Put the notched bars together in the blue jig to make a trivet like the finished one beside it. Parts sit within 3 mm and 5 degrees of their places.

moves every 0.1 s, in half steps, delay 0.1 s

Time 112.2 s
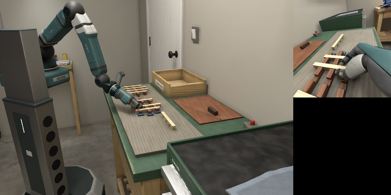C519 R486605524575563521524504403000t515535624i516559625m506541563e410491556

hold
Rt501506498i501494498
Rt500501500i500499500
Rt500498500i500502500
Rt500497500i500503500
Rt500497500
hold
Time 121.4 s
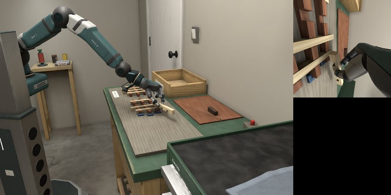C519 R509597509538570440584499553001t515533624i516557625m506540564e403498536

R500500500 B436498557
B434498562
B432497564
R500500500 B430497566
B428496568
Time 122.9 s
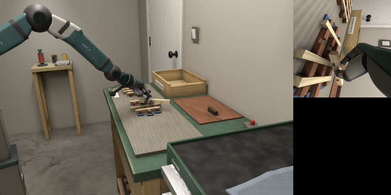C519 R497597526569571482526499597001t515533624i516557625m506540564e400498475

B434496561
B436496559
B439496555
R500500500 B441496553
B444497549
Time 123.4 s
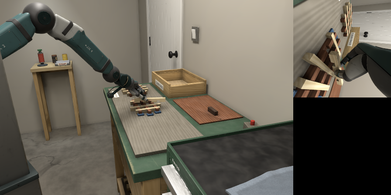C519 R491597530571571498504499600001t515533624i516557625m506540564e409498458

B448497544
B452497542
B457498539
B461498533
B465498529
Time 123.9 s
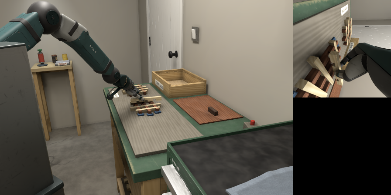C519 R487597531570571510487499599001t515533624i516557625m506540564e418497446

R500500500 B470498525
B475499519
R500500500 B479499515
R503500501 B484499511
B490499507
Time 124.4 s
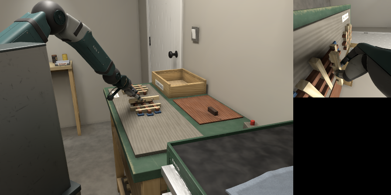C519 R485597531569571516478499598001t515533624i516557625m506540564e424497439

B495499504
hold
hold
hold
R495504508502498499500 B500500500
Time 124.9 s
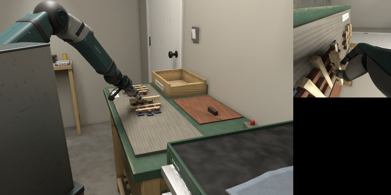C519 R486597531569570516478499597001t515533624i516557625m506540564e426498438

R491508515505498497500
R491510515506498498500
R491508513506498498500
R495510508
R498512504
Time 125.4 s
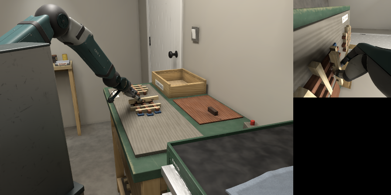C519 R484599534570568520476496597001t515533624i516557625m506540564e426500440

R498516501
R499516498
R499514498
R500512500
R500512500
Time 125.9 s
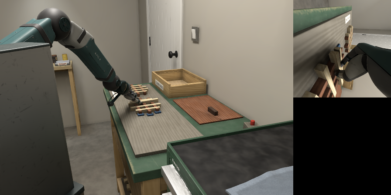C519 R484603534570568520476496597001t515533624i516557625m506540564e426503441

R500514500
hold
hold
R500500500
hold
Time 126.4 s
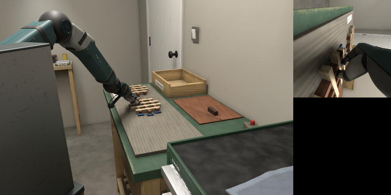C519 R484605534570568520476496597001t515533624i516557625m506540564e426504442

Rt501509497i501492497
Rt500503499i500497499
Rt500499500i500501500
Rt500497500i500503500
Rt500497500i500503500
hold
Rt500499500i499504500m500500502
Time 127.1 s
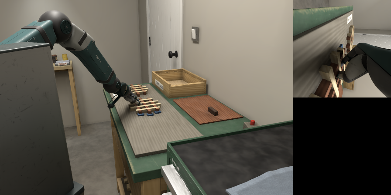C519 R484605534570568520476496597006t514530624i516560625m506540564e427504442

Rm500502505
R500496500t501500501
R500480500i500502500m500503506
R498460497
R488436477m500501504
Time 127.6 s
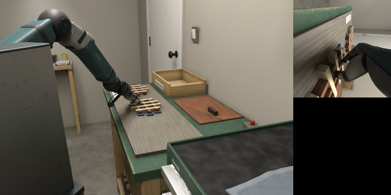C519 R484602535570568520476496597010t515529624i515565625m506543570e426503442

R476418458
R465412441m500500502
R460418433
R463426434
R467434440m500501501
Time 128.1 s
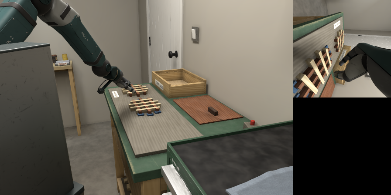C519 R476581521570568521476495597010t515529625i515565625m506543573e419484430

R477452456
R486470471
R494488487
R500496496
hold
